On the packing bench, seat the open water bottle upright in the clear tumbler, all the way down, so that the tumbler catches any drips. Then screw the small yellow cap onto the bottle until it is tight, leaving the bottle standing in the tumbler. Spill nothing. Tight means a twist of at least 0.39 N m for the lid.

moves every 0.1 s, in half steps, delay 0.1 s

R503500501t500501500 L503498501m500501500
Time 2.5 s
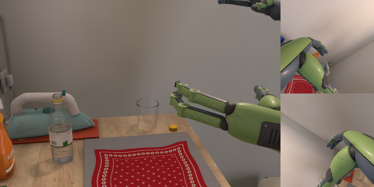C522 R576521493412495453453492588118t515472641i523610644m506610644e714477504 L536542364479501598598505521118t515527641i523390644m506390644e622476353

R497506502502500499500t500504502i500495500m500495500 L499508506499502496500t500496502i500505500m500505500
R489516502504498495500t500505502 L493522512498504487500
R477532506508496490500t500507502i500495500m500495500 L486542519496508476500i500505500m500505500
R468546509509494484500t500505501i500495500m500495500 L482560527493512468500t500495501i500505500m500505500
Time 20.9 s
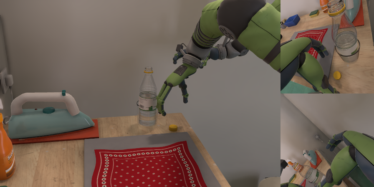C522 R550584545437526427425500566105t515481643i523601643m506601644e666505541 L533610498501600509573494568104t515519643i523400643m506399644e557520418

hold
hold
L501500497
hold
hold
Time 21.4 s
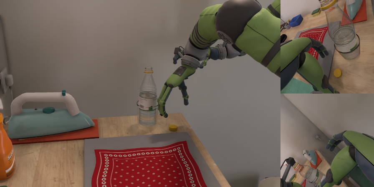C522 R550584545437526427425500566105t515481643i523601643m506601644e666505541 L534611498504600504572495569104t515519643i523400643m506399644e558523423

hold
hold
L501498497
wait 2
L501504497t500497500i500505501m500503500
L501510497t500495502i500510500m500509500
L501518497t500490500i500513500m500512500e491518504
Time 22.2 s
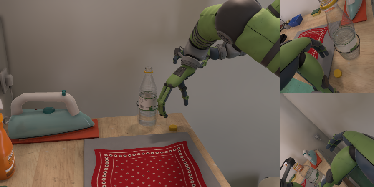C522 R550584545437526427425500566105t515481643i523601643m506601644e666505541 L534612498503600504572495569103t515518643i523400643m506400644e558524423

L501524497t500491500i500512500m500512500
L501528497i500512500m500512500
L501530497t500494500i500512500m500512500
L501532497t500493499i500510500m500512500
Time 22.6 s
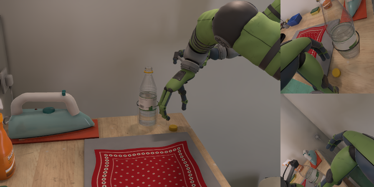C522 R550584545437526427425500566105t515481643i523601643m506601644e666505541 L534616498504600504572495569079t515510646i523416644m506415644e556526424

L501532497t500491499i500505500m500505500
L501532497t500493501i500503500m500504500
L502530499t500490501
L502526499t500497501i499503500
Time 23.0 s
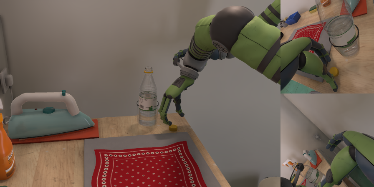C522 R550584545437526427425500566105t515481643i523601643m506601644e666505541 L534622498504600504572495569061t515501645i523426644m506425644e555529425

L502522499t500490502i499508499m500504499
L501516497t500497500i500499500m501500500
L501514497t500494501i500501500m500501500
L501510497t500500499i500496501m500498501
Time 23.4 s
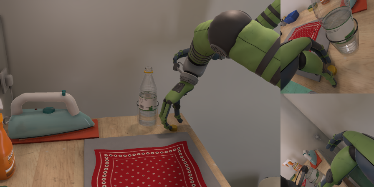C522 R550584545437526427425500566105t515481643i523601643m506601644e666505541 L534626498504600504572495569047t515492646i523431643m506429643e555531426

L501510497m500499500
L502510499i500498500
L502508499
L502504499
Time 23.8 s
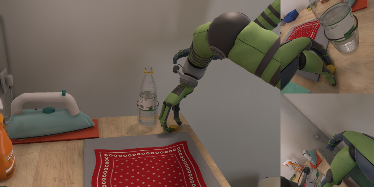C522 R550584545437526427425500566105t515481643i523601643m506601644e666505541 L534629498503600504572495569048t515491646i523428644m506427644e554532426

hold
hold
Lt499495500i500504500m500505500
L501500497
Lt500495500i500504500m500505500
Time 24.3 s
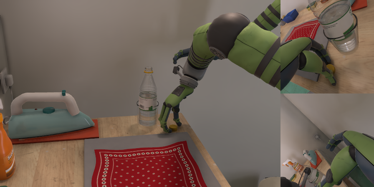C522 R550584545437526427425500566105t515481643i523601643m506601644e666505541 L534629498503600504572495569043t515488646i523429644m506429643e554533426

Lt500495500i500504500m500505500
Lt500495500i500504500m500505500
Lt500495500i500504500m500505500
Lt500499500i500504500m499500500
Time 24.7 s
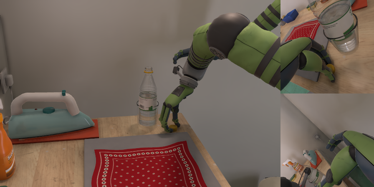C522 R550584545437526427425500566105t515481643i523601643m506601644e666505541 L534629498503600504572495569032t515481647i523434643m506435644e554533426

Lt500501500i500504500m500499500
Lt500497500i500501499m500502499
Lt500491501i500503499m500504499
Lt501487501i499504499m500505499
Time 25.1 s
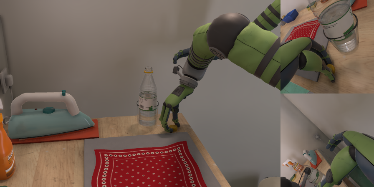C522 R550584545437526427425500566105t515481643i523601643m506601644e666505541 L534629498503600504572495569031t515481647i523435643m506435644e554533426

Lt501490500i499504499m500503499
hold
Lt500493500
L501488497
L502468499500498500500i500504499m500504499
L502440499500496500500
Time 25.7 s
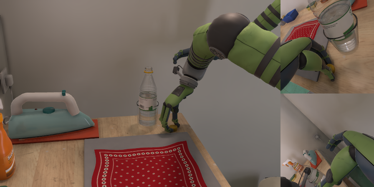C522 R550584545437526427425500566105t515481643i523601643m506601644e666505541 L534629498504600504572495569029t515479647i523435643m506435644e554533426

L502412499500492500500
R495500489 L501392497500492500500
R481506472500502500500 L501380497500490500500
R468512452500506500500 L501374497500490500500
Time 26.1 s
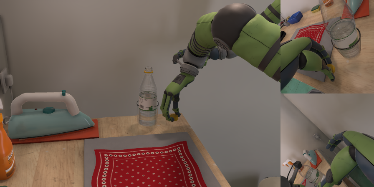C522 R550584545437526427425500566105t515481643i523601643m506601644e666505541 L534616498503600504569495572029t515479647i523435643m506436644e557526424

R455516436500508500500 L501374497500490500500e522460490
R451518430500508500500 L501374497500490500500e524462493
R446520423500508500500 L501374497500492500500e537454502
R446520426501508502500 L496374501498492501500e550450514
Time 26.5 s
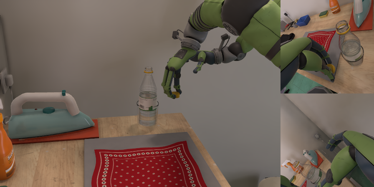C522 R542587536434525429427500568105t515481643i523601643m506601644e660506539 L534594498503600504565495576029t515479647i523435643m506436644e561518422

R446520426503508501500 L488376503495490503500e563452533
R447522425502508499500 L465392512488490508500e566474559
R447520425500508500500 L438414522480492513500e565512594
R448522426500508500500 L421446529474496519500t501492501e552552614
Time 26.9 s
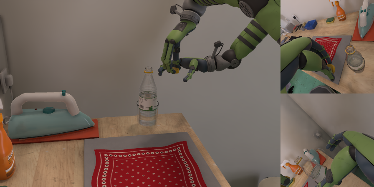C522 R532591523431526433430500572105t515481643i523601643m506601644e651508534 L531572499501600502560498580029t515479647i523435643m506436644e571509426

R449520431500508500500 L416476532473498521500t502490500i499505498e537588617
R448518433500508500500 L422500528474500519500t502489500i499506498m500505498
R445518436 L443520519481500515500
R441518436 L463528510488502511500t500489500
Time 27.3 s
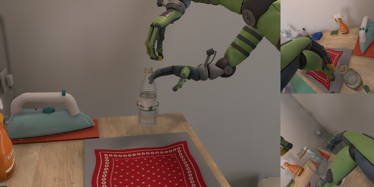C522 R522595511428526436434500575105t515481643i523601643m506601644e641511527 L516566504491599486558516580028t516478647i523435643m506436644e579521446

R443520440 L482522502t500490500
R448518448e450528461 Lt500493500i499504499m500504498
R461514459e461524466 L501502497499500503500
R471508471
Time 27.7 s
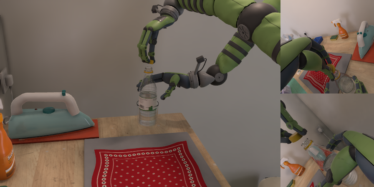C522 R512599501427526436434500575105t515481643i523601643m506601644e632516521 L511569505487597481558523578028t515478647i523435643m506436644e579529451

R484504484 Lm500504499
hold
hold
hold
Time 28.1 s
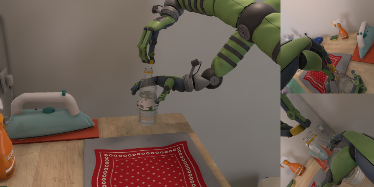C522 R508600498427526437434500575105t515481643i523601643m506601644e628518518 L511569505486597481557524578028t515478647i523435643m506435644e579529451

Rt500505500i500495500m500496500
Rt500506503i500489500m500490500
Rt500512501i500487500m500488500
Rt500513501i500487500m500488500
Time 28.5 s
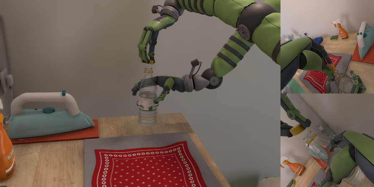C522 R508600497427526437434500575094t515485644i523593643m506594644e628518518 L511569505486597481557523579028t515478647i523435643m506435644e579529451

Ri500488500m500488500
Rt500503499i500488500m500488500
Rt500503498i500490500m500488500
Rt500506499i500495501m500495500
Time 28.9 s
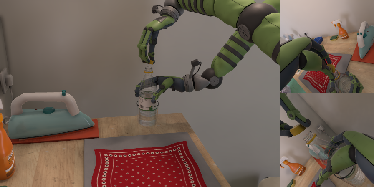C522 R508600498427526437434500576069t515494645i523578644m506579644e628518518 L511569505486597481557523579028t515478647i523435643m506435644e579529451

Rt500503500i500503500m500499500
Rt500505501i499496499m500498499
Rt500514503i499488497m500494498
Rt500524504i499481496m500490497
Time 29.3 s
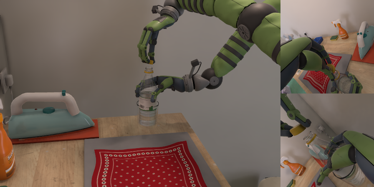C522 R508600497427526437434500575063t515498645i523576643m506577644e628518518 L511569505486597481557523579028t515478647i523435643m506435644e579529451

Rm500490497
Rt501523502i498482496m500488497
Rt501520502i498482496m500488497
hold
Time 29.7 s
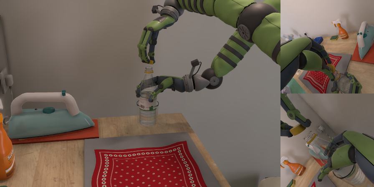C522 R508600497427526437434500576052t515506647i523573643m506574644e628518518 L511569505486597481557523579028t515478647i523435643m506435644e579529451

hold
L505508504507500496500
L507516507512500492500
L506518506
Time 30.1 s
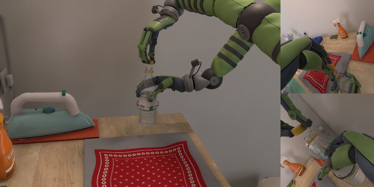C522 R508600498427526437434500576050t515508648i523572643m507574644e628518518 L511570506487598483558521579028t515478647i523435643m506435644e579529451

Rt501516501 L503514501
L499508496502500499500
L499504491
L498500489
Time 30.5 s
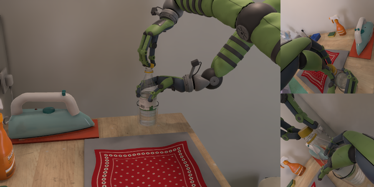C522 R508600498427526437435500576050t515508648i523572643m507573644e628518518 L511573507490598486558517580028t515478647i523435643m506435644e578529450

L498500489502500499500
L496500491512500492500
L495500489522500486500
L494500487530500480500t499492501m500505498
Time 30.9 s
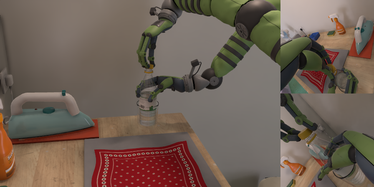C522 R508600497427526437434500575050t515508648i523572643m507573644e628518518 L511573506492599490559513580028t515479647i523435643m506435644e576527448

L497502488530500477500t499490501i500505499
Rt501515501m499490497 L500504493523500484500t500489501i500506499
L502508499512500492500m500505498
Lt501491500i499504499
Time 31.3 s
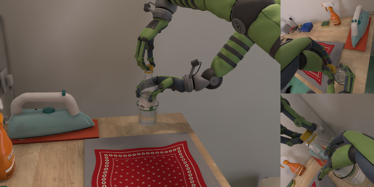C522 R507600497427526437434500576050t515507648i523572643m506573644e628518518 L510574505504600505559493581028t514479647i523436644m506436644e571522439

Lt501492500i499503499
Lt501491500i499504499
Lt501489500
Lt501488500i499505498
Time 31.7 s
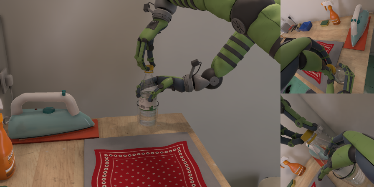C522 R508600498427525437434500576050t515507648i523572643m506573644e628518518 L510575506504600506559493581028t514479647i523436644m506436643e571522438

Rt501513501i499486498 Lt502486500i499506498
R502498499500498500500t501510501i499488499m500492498 L503502498500508500500t502483500i499508497m500506498
R503498501500494500500t501509500i499489499 L503502498500518500500m500507498
R504498499500490500500t501508500m500493498 L503502498500532500500
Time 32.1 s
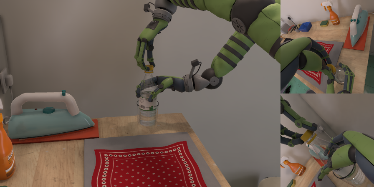C522 R508600498427525436434500575052t515506648i523572644m506573644e628518518 L510575505504600506561493579028t515478647i523436643m506436643e571522438

R504498499500488500500t501508500i499488497 L504502499500540500500
R504498499500488500500i499488498m499494498 L503502498500546500500
R504498499500486500500t501510501i499489498 L503502498500548500500
R504498499500486500500i499490499 L502502499500548500500
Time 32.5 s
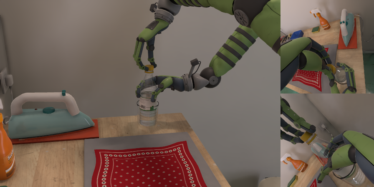C522 R508600497432525431429500571056t515502646i523572644m506573644e629520521 L511575505506600504578493563027t515478647i523436643m506436644e570516432

R503498501502486499500t501510502m500495499 L502502499500548500500
R503498501500486500500 L502502499500548500500
R504498499499486498500 L503502498501550502500
R504498499499486498500 L502502496501550502500
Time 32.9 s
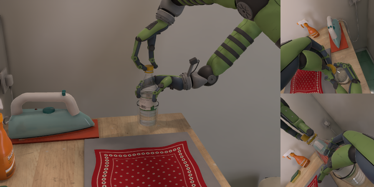C522 R509600497438526426423500564056t515502646i523573644m506574644e630522525 L511575505507600502592493538027t515478647i523436643m506436644e568511424

R504498499500486500500 L501502497500548500500
R504498499500486500500 L501502497500548500500
R506498501500486500500 L502502499502548499500
R506498501500486500500 L501502497502548499500
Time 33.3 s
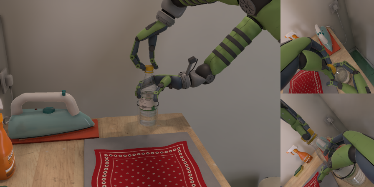C522 R509600497444525421418500558055t515503646i523573644m506574645e631524529 L511575505507600500599493509027t515479647i523436643m506436644e567507416

R504498499500486500500 L501502497500548500500
R503498501500486500500 L501502497501548502500
R503498501500486500500 L501502497501548502500
R504498499500486500500 L501502497500548500500
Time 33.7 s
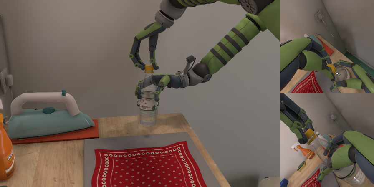C522 R510600497451525417414500550055t515503646i523573644m506574645e632526531 L511575505507600498598493480027t515479647i523436643m506436644e565506409

R506498501500488500500 L501502497500548500500
R506498501500488500500 L499502498500548500500
R506498501500486500500 L499502498502548499500
R504498502500486500500 L499502498502548499500
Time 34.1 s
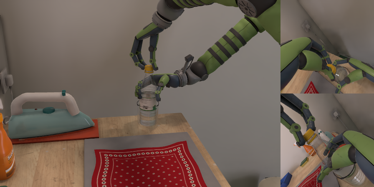C522 R511600497458525413410500544055t515503646i523573644m506574645e631528532 L511575504506600496588493453027t515479647i523436643m506436644e562506403

R504498502502486499500 L498502497500548500500
R504498499502486499500 L498502497501548502500
R504498499500486500500 L499502498501548502500e475522481
R506498501500486500500 L499502498502548499500
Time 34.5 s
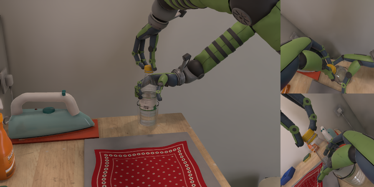C522 R511600497466526410406500535055t515503646i523573644m506574645e630530532 L511575504505600495570493429027t516479647i523436643m506436644e558509398

R506498501500488500500 L499502498500548500500
R504498499500488500500 L499502498500544500500
R504498499500490500500 L501502497500540500500e468544492
R504498499500490500500 L503504501500536500500t499483500i499507498e452572489
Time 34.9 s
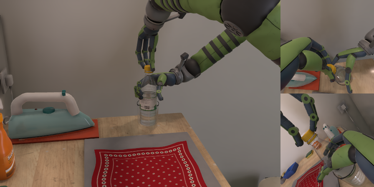C522 R512600497473526407404500528055t515503646i523573644m506574645e628532531 L510575504503600493548493413027t516479647i523436643m506436644e554513395

R504498499500492500500 L503504501500528500500e437602489
R504498499500494500500 L503504501500522500500e430630496
R503500498500494500500 L499502498500516500500e435648507
L494502494e453624512
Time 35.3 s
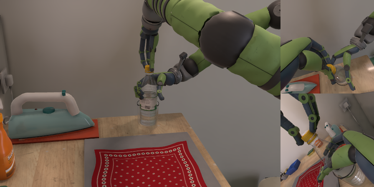C522 R512600498477526406403500524055t515503646i524573644m506574645e627534531 L511575504502600493532493406027t514479647i523436643m506436644e545528393

Le474576512
hold
hold
hold
